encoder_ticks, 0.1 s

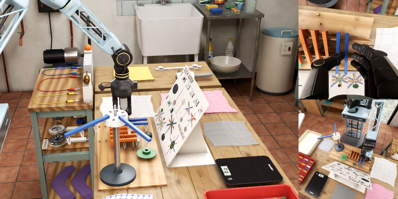R joints -50 41 -27 104 32 41 -85, 630 346 888, 0 6 -100, 0 100 6, 19, tips 0 -22 176, 30 20 178, 0 20 178, -30 20 178. Torso joints 493. Camera 499 -1281 1714, 14 90 -42, 99 -15 0
1477,2515,1741,3231,2408,2516,1081,19,0,-22,176,30,20,178,0,20,178,-30,20,178,493

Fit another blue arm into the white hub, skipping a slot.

1482,2526,1751,3231,2415,2502,1076,19,0,-22,176,30,20,178,0,20,178,-30,19,178,493
